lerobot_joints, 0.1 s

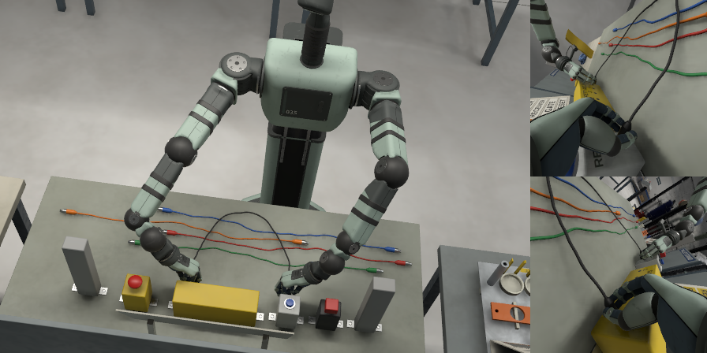R joints 82 23 -9 25 -70 -35 -66, 584 -278 51, 23 1 -97, -6 100 -1, 10, tips 16 29 104, 20 52 106, 5 51 106, -9 36 46. L joints 94 9 35 65 -4 -26 -104, 580 21 48, 23 -2 -97, 7 100 0, 18, tips 21 -26 103, 14 -58 105, 1 -56 105, -8 -35 48. Torso joints 825. Base. Camera 1434 -82 1740, -60 -1 -80, -10 99 7
{"right_j1.pos": 81.7, "right_j2.pos": 23.1, "right_j3.pos": -8.9, "right_j4.pos": 25.1, "right_j5.pos": -70.2, "right_j6.pos": -35.0, "right_j7.pos": -65.6, "right_grip.pos": 12, "right_thumb_x.pos": 16.5, "right_thumb_y.pos": 29.1, "right_thumb_z.pos": 104.2, "right_index_x.pos": 20.0, "right_index_y.pos": 51.9, "right_index_z.pos": 105.8, "right_middle_x.pos": 5.4, "right_middle_y.pos": 51.0, "right_middle_z.pos": 106.0, "right_ring_x.pos": -8.8, "right_ring_y.pos": 35.9, "right_ring_z.pos": 46.5, "left_j1.pos": 94.4, "left_j2.pos": 9.3, "left_j3.pos": 34.9, "left_j4.pos": 65.0, "left_j5.pos": -4.1, "left_j6.pos": -25.7, "left_j7.pos": -104.3, "left_grip.pos": 23, "left_thumb_x.pos": 20.6, "left_thumb_y.pos": -26.1, "left_thumb_z.pos": 103.3, "left_index_x.pos": 14.3, "left_index_y.pos": -58.1, "left_index_z.pos": 105.2, "left_middle_x.pos": 1.2, "left_middle_y.pos": -55.8, "left_middle_z.pos": 104.7, "left_ring_x.pos": -8.2, "left_ring_y.pos": -35.5, "left_ring_z.pos": 47.8, "t1.pos": 825.1, "forward.pos": 0.0, "left.pos": 0.0, "turn_left.pos": 0.0}

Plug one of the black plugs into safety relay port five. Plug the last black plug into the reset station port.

{"right_j1.pos": 81.8, "right_j2.pos": 23.1, "right_j3.pos": -9.5, "right_j4.pos": 25.3, "right_j5.pos": -70.5, "right_j6.pos": -34.6, "right_j7.pos": -65.4, "right_grip.pos": 0, "right_thumb_x.pos": 15.8, "right_thumb_y.pos": 46.3, "right_thumb_z.pos": 97.2, "right_index_x.pos": 18.7, "right_index_y.pos": 43.0, "right_index_z.pos": 102.7, "right_middle_x.pos": 4.4, "right_middle_y.pos": 42.0, "right_middle_z.pos": 101.9, "right_ring_x.pos": -8.8, "right_ring_y.pos": 36.0, "right_ring_z.pos": 46.4, "left_j1.pos": 94.7, "left_j2.pos": 9.5, "left_j3.pos": 34.8, "left_j4.pos": 66.0, "left_j5.pos": -4.1, "left_j6.pos": -25.0, "left_j7.pos": -104.3, "left_grip.pos": 31, "left_thumb_x.pos": 13.6, "left_thumb_y.pos": -21.1, "left_thumb_z.pos": 104.3, "left_index_x.pos": 17.3, "left_index_y.pos": -58.1, "left_index_z.pos": 105.2, "left_middle_x.pos": 3.2, "left_middle_y.pos": -57.8, "left_middle_z.pos": 104.7, "left_ring_x.pos": -8.2, "left_ring_y.pos": -33.5, "left_ring_z.pos": 53.8, "t1.pos": 825.1, "forward.pos": -0.3, "left.pos": 0.0, "turn_left.pos": 0.0}
